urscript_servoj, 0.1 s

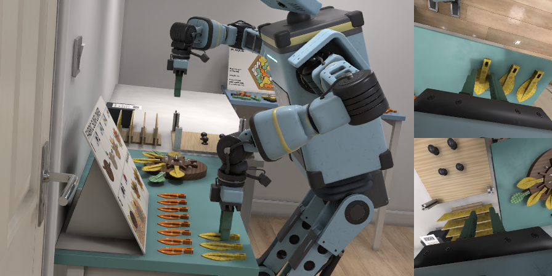R joints 122 73 -98 121 -86 91 -132, 404 -355 202, 0 0 -100, 1 100 0, 28. L joints 65 94 -77 121 73 -59 32, 297 472 16, 1 0 -100, 0 100 0, 29. Torso joints 450. Base. Camera 513 1969 587, -10 -97 -22, -99 7 11
servoj([2.1305, 1.2705, -1.7085, 2.1033, -1.5012, 1.5799, -2.3071]) # right
rq_move(189) # right
servoj([1.1277, 1.6378, -1.3501, 2.1102, 1.2776, -1.0337, 0.5640]) # left
rq_move(189) # left
set_torso([0.450])
set_base([0.000, 0.000, 0.0000])

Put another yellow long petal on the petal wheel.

rq_move(235) # left
set_base([0.000, 0.000, -0.0001])
